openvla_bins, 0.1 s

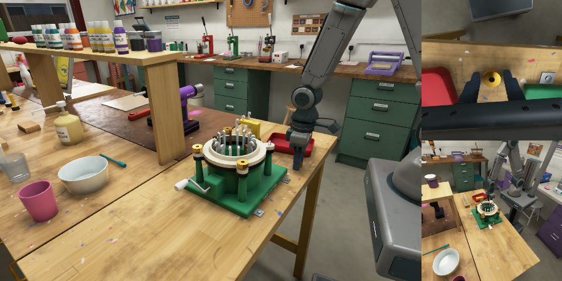R 285 73 807, 4 90 44, -50 40 -77, 38. Camera 1312, -4 -89 -44

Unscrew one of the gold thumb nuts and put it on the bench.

128 127 128 128 128 128 88
